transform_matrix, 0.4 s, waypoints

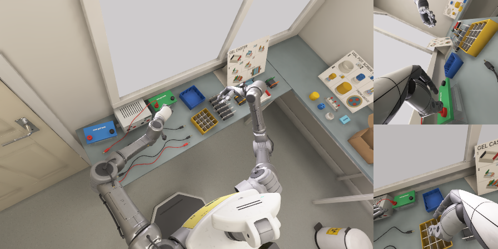R 557 -463 1025, -1 72 -70, 83 -39 -41, 10, tips 15 32 134, 16 69 135, 7 47 80, -11 43 72. L 698 -164 915, 57 -17 -80, -19 92 -33, 9, tips 16 -32 134, 17 -69 135, 7 -47 80, -11 -44 71. Base. Camera 238 218 2029, 25 -37 -89, -54 -82 18
right matrix: 0.564 0.825 -0.007 0.557 0.579 -0.390 0.716 -0.463 0.588 -0.409 -0.698 1.025; gripper: 0.010; thumb: 0.015 0.032 0.134; index: 0.016 0.069 0.135; middle: 0.007 0.047 0.080; ring: -0.011 0.043 0.072
left matrix: -0.796 -0.190 0.575 0.698 -0.342 0.924 -0.169 -0.164 -0.499 -0.331 -0.801 0.915; gripper: 0.009; thumb: 0.016 -0.032 0.134; index: 0.017 -0.069 0.135; middle: 0.007 -0.047 0.080; ring: -0.011 -0.044 0.071
base: 0.000 0.000 0.000

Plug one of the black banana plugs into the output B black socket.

right matrix: 0.564 0.825 -0.007 0.556 0.579 -0.390 0.716 -0.463 0.588 -0.408 -0.698 1.025; index: 0.016 0.070 0.135; middle: 0.007 0.048 0.080
left matrix: -0.778 -0.518 0.356 0.659 -0.611 0.756 -0.235 -0.168 -0.147 -0.400 -0.905 0.910; gripper: 0.010; index: 0.016 -0.068 0.135; middle: 0.006 -0.047 0.080; ring: -0.011 -0.043 0.071
